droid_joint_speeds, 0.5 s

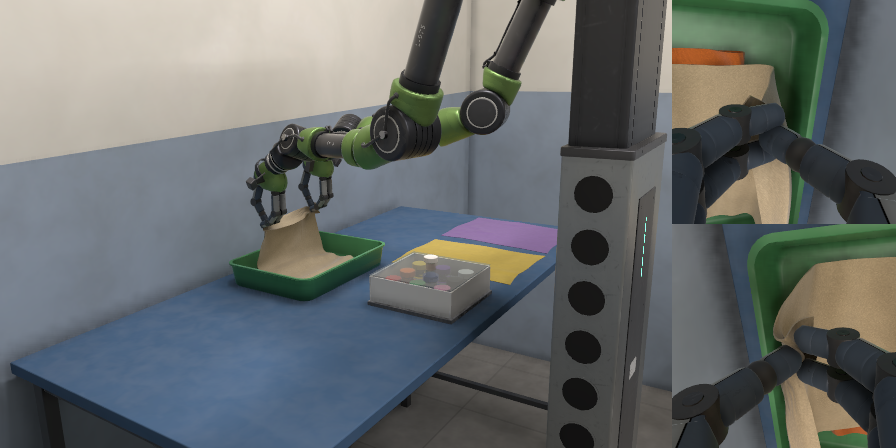R joints -15 16 71 -21 -35 -154, 671 -96 158, 26 0 -97, -97 -1 -26, 0, tips 0 2 142, 12 14 145, -12 15 146. L joints -15 14 74 -22 -36 -153, 661 100 157, 26 0 -97, 97 0 26, 0, tips 0 -6 140, 12 -8 144, -12 -9 144. Torso joints 795. Base. Camera -420 1232 555, 58 -77 -26, -80 -60 -3

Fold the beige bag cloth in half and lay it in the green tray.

[-0.01, -0.12, 0.07, 0.06, -0.08, -0.03, 1.00, 0.000, 0.000, 0.000, 0.000, 0.000, 0.000, 0.000, 0.000, 0.000, -0.04, -0.11, 0.06, 0.02, -0.08, 0.02, 1.00, 0.000, 0.000, 0.000, 0.000, 0.000, 0.000, 0.000, 0.000, 0.000, 0.000, 0.000, 0.000, 0.000]
